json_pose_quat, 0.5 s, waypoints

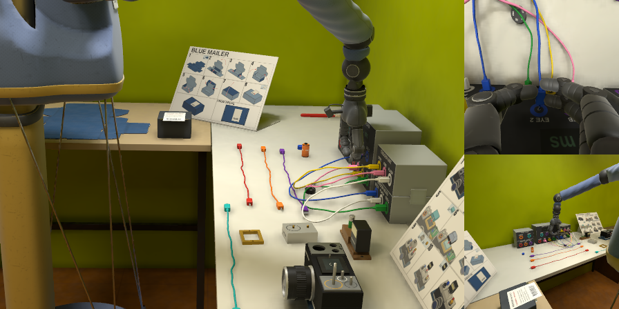R 810 -297 92, 8 6 -99, 17 98 8, 6, tips 0 -17 160, 15 6 160, -15 15 161. Base. Camera 90 -1874 640, 21 93 -31, 98 -22 3
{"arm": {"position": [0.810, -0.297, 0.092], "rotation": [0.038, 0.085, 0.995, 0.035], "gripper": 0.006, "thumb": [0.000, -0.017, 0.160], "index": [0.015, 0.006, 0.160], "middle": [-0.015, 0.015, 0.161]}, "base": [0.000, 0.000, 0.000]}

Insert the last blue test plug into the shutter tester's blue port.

{"arm": {"position": [0.819, -0.299, 0.092], "rotation": [0.039, 0.080, 0.995, 0.034], "gripper": 0.000, "thumb": [0.000, -0.002, 0.150], "index": [0.015, -0.005, 0.154], "middle": [-0.015, 0.003, 0.154]}}
